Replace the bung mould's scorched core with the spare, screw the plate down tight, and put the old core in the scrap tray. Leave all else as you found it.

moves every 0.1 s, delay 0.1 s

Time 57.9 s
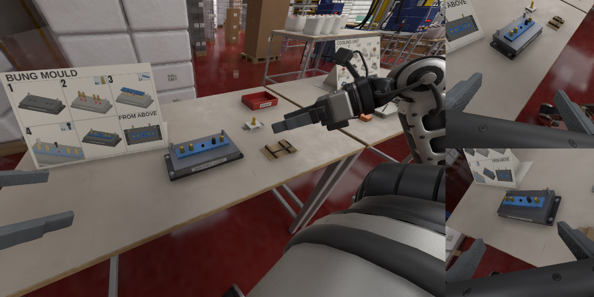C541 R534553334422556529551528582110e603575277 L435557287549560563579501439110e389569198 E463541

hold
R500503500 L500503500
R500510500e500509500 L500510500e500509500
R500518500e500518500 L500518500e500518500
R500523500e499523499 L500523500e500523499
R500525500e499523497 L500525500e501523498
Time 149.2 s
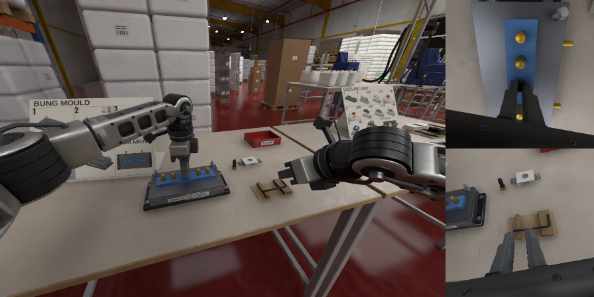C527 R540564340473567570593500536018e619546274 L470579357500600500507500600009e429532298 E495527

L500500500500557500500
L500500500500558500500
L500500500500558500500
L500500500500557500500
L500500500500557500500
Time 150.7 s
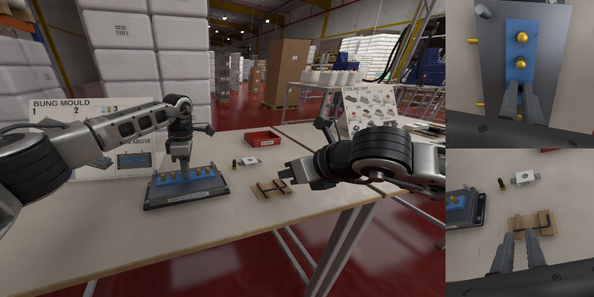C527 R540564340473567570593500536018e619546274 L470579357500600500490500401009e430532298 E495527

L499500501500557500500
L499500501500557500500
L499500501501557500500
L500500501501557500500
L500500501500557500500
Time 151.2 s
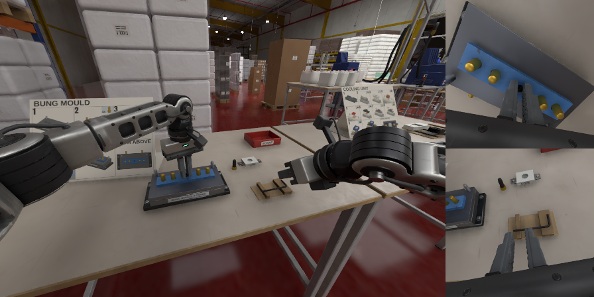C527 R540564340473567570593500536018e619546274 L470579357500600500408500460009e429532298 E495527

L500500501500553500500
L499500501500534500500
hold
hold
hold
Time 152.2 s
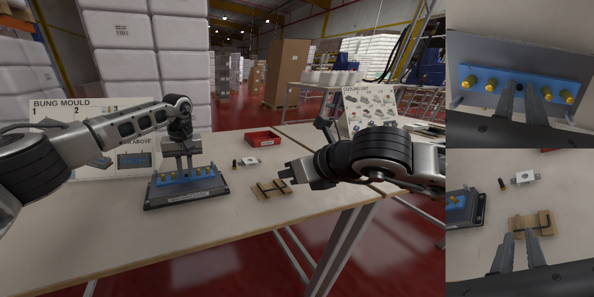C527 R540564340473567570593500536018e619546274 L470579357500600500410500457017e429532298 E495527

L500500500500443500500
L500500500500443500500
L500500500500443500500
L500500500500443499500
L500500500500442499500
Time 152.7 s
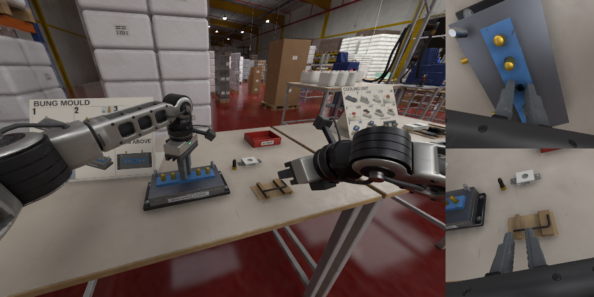C527 R540564340473567570593500536018e619546274 L469579357500600500493500400017e429532298 E495527

L500500500500442500500
L501500500500443500500
L500500500500443500500
L500500500500443500500
L500500500500443500500
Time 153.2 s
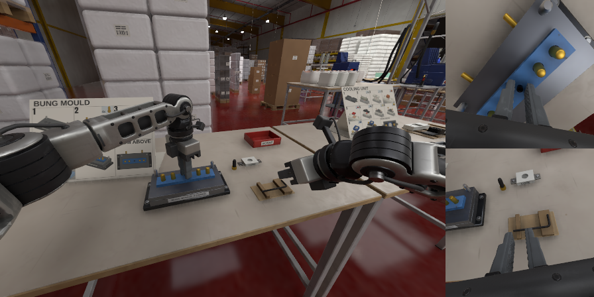C527 R540564340473567570593500536018e619546274 L469579357500600500584500446017e429532298 E495527

L500500500500443500500
L500500500500443500500
L500500500500443500500
L500500500500443500500
L500500500500442500500
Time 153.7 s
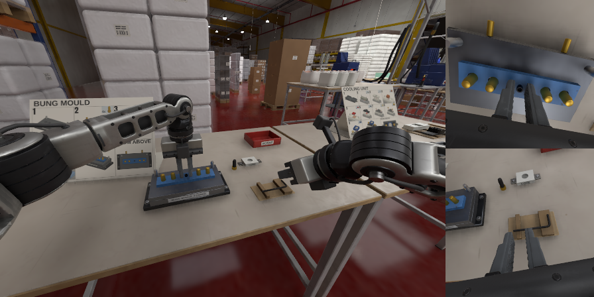C527 R540564340473567570593500536018e619546274 L470579357500600500589500546017e430532298 E495527

L500500500500442499500
L500500500500443499500
L500500500499443500500
L500500500499451500483
L500500500500490500500
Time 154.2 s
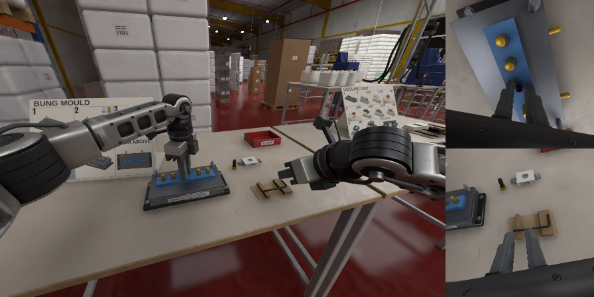C527 R540564340473567570593500536018e619546274 L470579357500600500504500600016e430532298 E495527

L499500500501532500500
L500500500501553500500
L500500500500557500500
L500500501500557500500
L500500501500557500500
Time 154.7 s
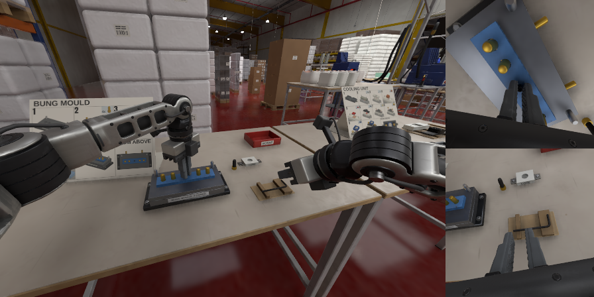C527 R540564340473567570593500536018e619546274 L470579357500600500564500577009e430532298 E495527

L500500501501558500500
L499500500501558500500
L499500500501557500500
L500500501500557500500
L500500501500557500500
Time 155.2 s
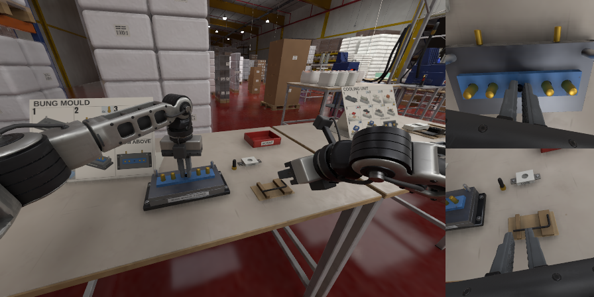C527 R540564340473567570593500536018e619546274 L470579357500600500598500481009e429532298 E495527

L500500501501557500500
L500500500501557500500
L499500500500557500500
L500500500500557500500
L500500501500557500500
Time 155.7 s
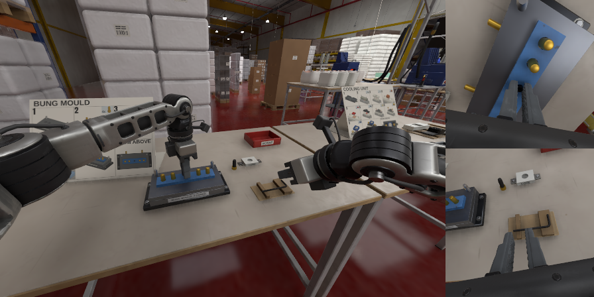C527 R540564340473567570593500536018e619546274 L470579357500600500532500405009e429532298 E495527

L500500501500557500500
L500500501501557500500
L499500500501557500500
L500500500500558500500
L500500500500558500500
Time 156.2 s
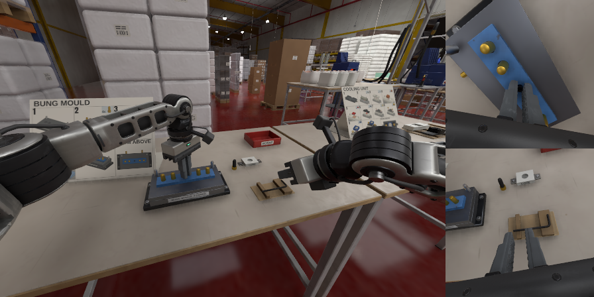C527 R540564340473567570593500536018e619546274 L470579357500600500433500426009e429532298 E495527

L500500501500557500500
L500500501500557500500
L500500501501553500500
L499500500501534500500
hold
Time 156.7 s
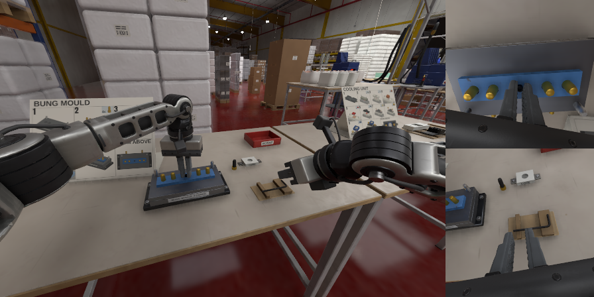C527 R540564340473567570593500536018e619546274 L470579357500600500401500516009e429532298 E495527

hold
hold
L500499501500476500510
L500499501500453500508
L500500500500443500500
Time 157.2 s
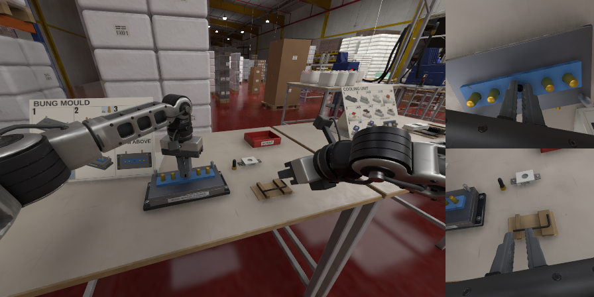C527 R540564340473567570593500536018e619546274 L469579357500600500400500498018e429532297 E495527

L500500499499443500500
L500500500499443500500
L501500500500443500500
L500500500500443500500
L499500500500443500500
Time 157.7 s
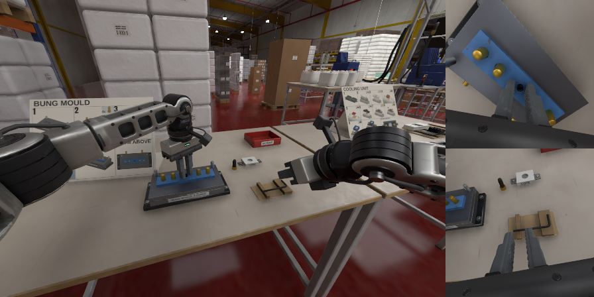C527 R540564340473567570593500536018e619546274 L470579357500600500453500412017e429532298 E495527

L500500500500443500500
L500500500500443500500
L500500500500443500500
L500500500500442500500
L500500500500442500500
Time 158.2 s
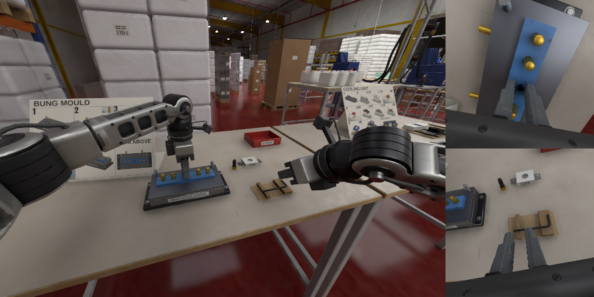C527 R540564340473567570593500536018e619546274 L469579357500600500554500416017e429532298 E495527

L500500500500443500500
L500500500500443500500
L500500500500443500500
L500500500500443500500
L500500500500443500500
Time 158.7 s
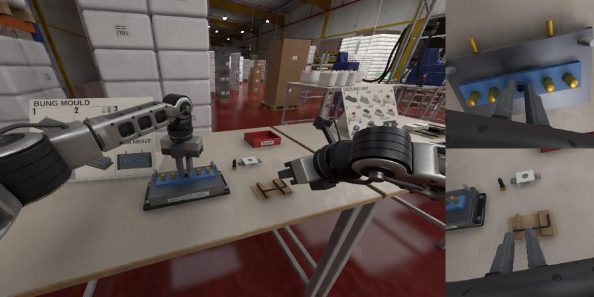C527 R540564340473567570593500536018e619546274 L469579357500600500600500506017e429532298 E495527

L500500500500443500500
L500500500500443500500
L500500500500442500500
L500500500500442500500
L500500500500443500500
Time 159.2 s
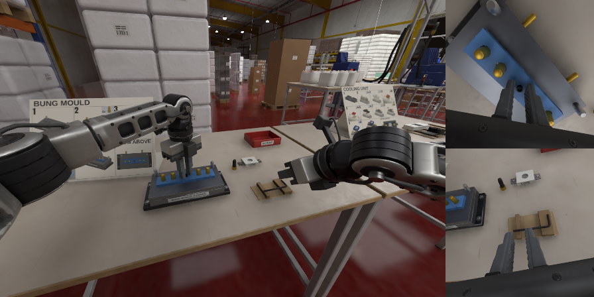C527 R540564340473567570593500536018e619546274 L469579357500600500543500590017e429532298 E495527

L500500500500451500483
L500500500500490500500
L500500500500532500500
L500500500500553500500
L500500500500557500500
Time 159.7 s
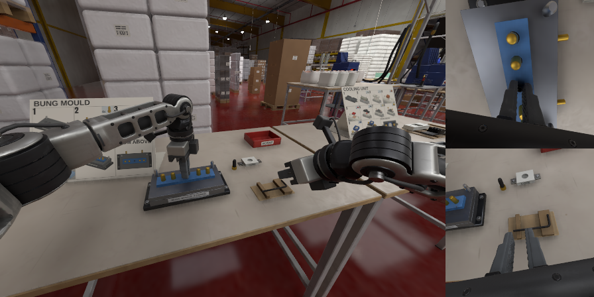C527 R540564340473567570593500536018e619546274 L469579357500600500526500596009e429532297 E495527

L500500500500558500500
L500500500500558500500
L500500500500557500500
L500500500500557500500
L500500500500557500500
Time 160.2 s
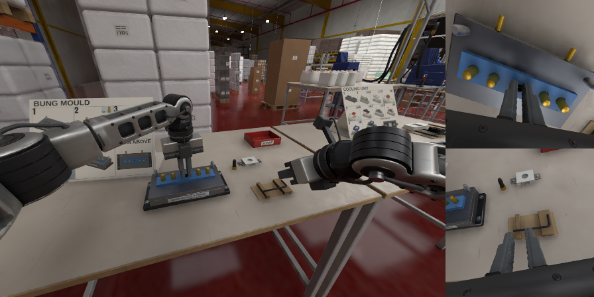C527 R540564340473567570593500536018e619546274 L470579357500600500597500524009e430532298 E495527

L500500500500557500500
L500500500500557500500
L499500500500557500500
L499500500500557500500
L499500500500557500500
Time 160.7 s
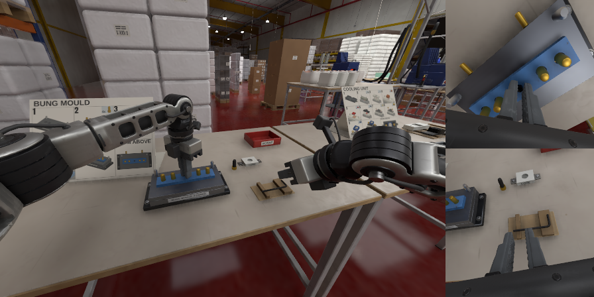C527 R540564340473567570593500536018e619546274 L470579357500600500568500427009e430532298 E495527

L499500500500557500500
L499500500500557500500
L499500500500557500500
L499500501500557500500
L499500501501558500500
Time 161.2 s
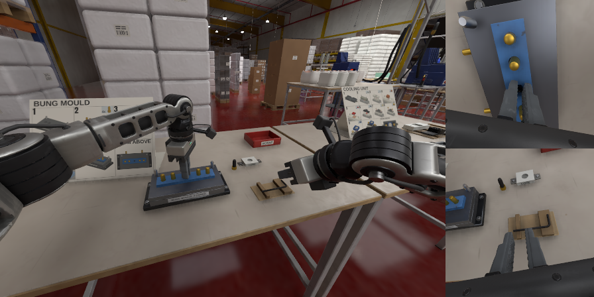C527 R540564340473567570593500536018e619546274 L470579357500600500470500405009e430532298 E495527

L499500501501558500500
L499500501500557500500
L499500501500557500500
L499500501501557500500
L499500501501553500500
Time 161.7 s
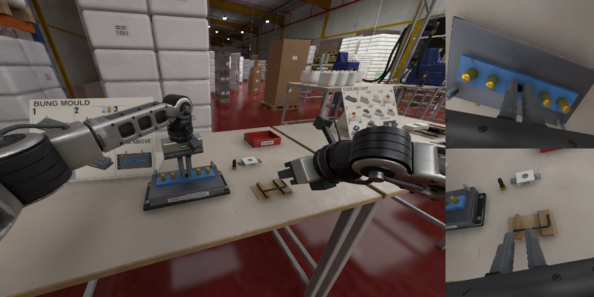C527 R540564340473567570593500536018e619546274 L470579357500600500402500481009e429532298 E495527

L499500501500533500500
L500499501500512501500
hold
hold
L499499501501475500510
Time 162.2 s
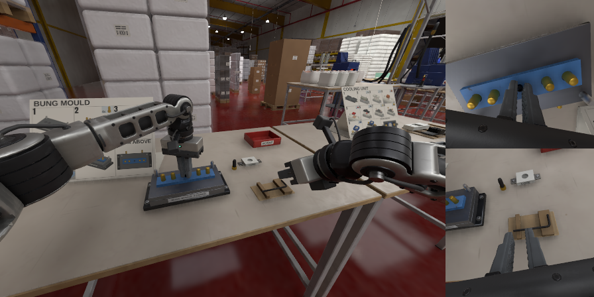C527 R540564340473567570593500536018e619546274 L470579357500600500402500521009e430532298 E495527

L499500501500450500508
L500500500500440500500
L501500499500440500500
L501500500500440500500
L500500500500440499500
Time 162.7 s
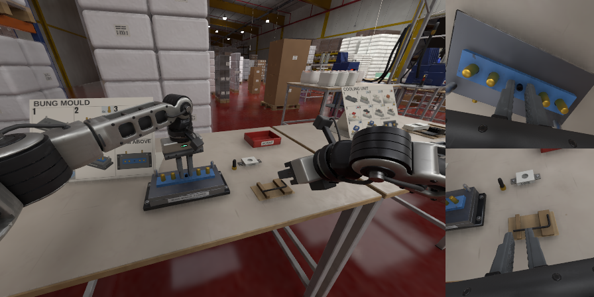C527 R540564340473567570593500536018e619546274 L469579357500600500424500435017e430532298 E495527

L500500500500440500500
L500500500500439500500
L501500500500439500500
L500500500500440500500
L500500500500440500500
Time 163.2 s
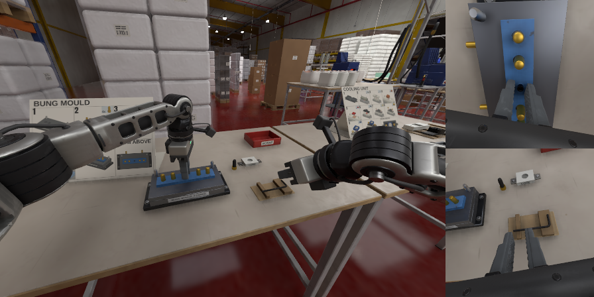C527 R540564340473567570593500536018e619546274 L470579357500600500525500403017e430532298 E495527

L500500500500439500500
L500500500500440500500
L500500500500440500500
L500500500500439500500
L500500500500439500500
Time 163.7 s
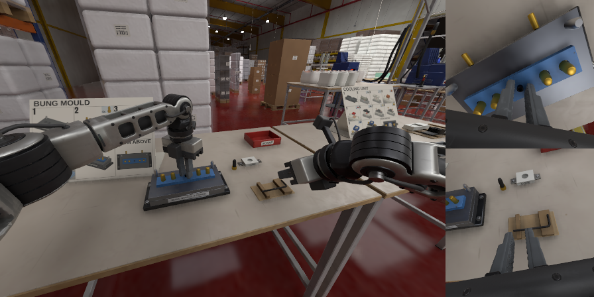C527 R540564340473567570593500536018e619546274 L470579357500600500598500480017e430532298 E495527

L500500500500440500500
L500500500500440500500
L500500500500440500500
L500500500500440500500
L500500500500440500500
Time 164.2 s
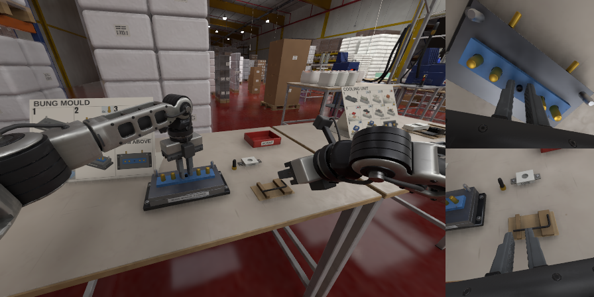C527 R540564340473567570593500536018e619546274 L470579357500600500561500579017e429532297 E495527

L500500500500439500500
L500500500500439500500
L500500500500448500483
L500500500500489500500
L500500501500533500500
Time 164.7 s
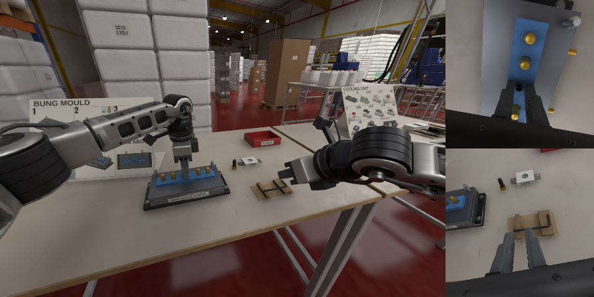C527 R540564340473567570593500536018e619546274 L470579357499600500467500594009e429532298 E495527

L500500501500556500500
L500500500500560500500
L500500500500560500500
L500500500500560500500
L500500501500560500500
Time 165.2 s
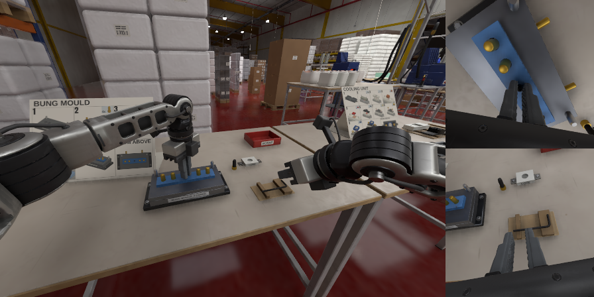C527 R540564340473567570593500536018e619546274 L470579357500600500563500578009e429532298 E495527

L500500501500560500500
L500500501500560500500
L500500500500560500500
L500500500501559500500
L500500500500559499500
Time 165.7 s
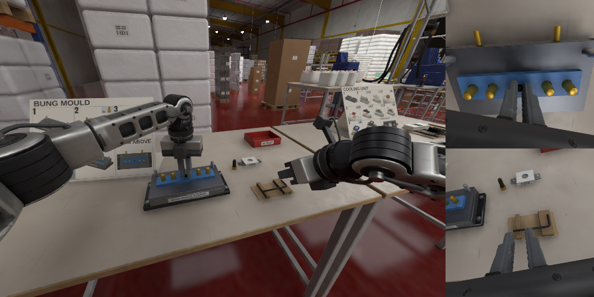C527 R540564340473567570593500536018e619546274 L470579357499600500598500479009e429532298 E495527

L500500500500560500500
L499500500500561500500
L499500500500560500500
L499500500500560500500
L500500501500560500500
